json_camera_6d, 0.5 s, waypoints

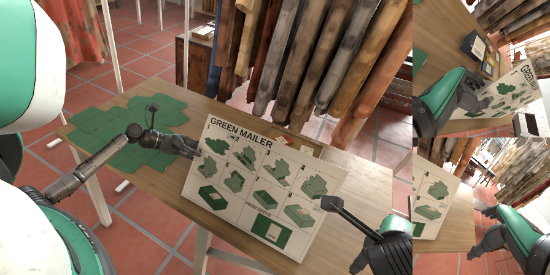R 325 216 471, 9 66 74, 79 -50 35, 96, tips 15 -12 123, 21 106 124, 4 106 125, -13 107 122, -28 104 102. L -20 49 796, 85 45 -26, -35 13 -93, 34, tips 15 -22 124, 21 -71 126, 4 -71 125, -12 -72 122, -28 -74 109. Base. Camera 714, 7 -75 -66
{"right": {"position": [0.325, 0.216, 0.471], "rotation": [-0.605, -0.556, 0.570, 0.791, -0.502, 0.350], "gripper": 0.096, "thumb": [0.015, -0.012, 0.123], "index": [0.021, 0.106, 0.124], "middle": [0.004, 0.106, 0.125], "ring": [-0.013, 0.107, 0.122], "little": [-0.028, 0.104, 0.102]}, "left": {"position": [-0.020, 0.049, 0.796], "rotation": [0.386, -0.883, -0.267, -0.349, 0.128, -0.928], "gripper": 0.034, "thumb": [0.015, -0.022, 0.124], "index": [0.021, -0.071, 0.126], "middle": [0.004, -0.071, 0.125], "ring": [-0.012, -0.072, 0.122], "little": [-0.028, -0.074, 0.109]}, "base": [0.000, 0.000, 0.000]}

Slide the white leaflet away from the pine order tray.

{"right": {"position": [0.324, 0.216, 0.471], "rotation": [-0.605, -0.556, 0.570, 0.791, -0.502, 0.350], "gripper": 0.096, "thumb": [0.015, -0.012, 0.123], "index": [0.021, 0.106, 0.124], "middle": [0.004, 0.106, 0.125], "ring": [-0.013, 0.107, 0.122], "little": [-0.028, 0.104, 0.102]}, "left": {"position": [-0.018, 0.050, 0.796], "rotation": [0.386, -0.883, -0.268, -0.348, 0.130, -0.929], "gripper": 0.025, "thumb": [0.015, -0.026, 0.125], "index": [0.021, -0.065, 0.126], "middle": [0.004, -0.066, 0.125], "ring": [-0.012, -0.067, 0.122], "little": [-0.028, -0.068, 0.109]}, "base": [0.000, 0.000, 0.000]}
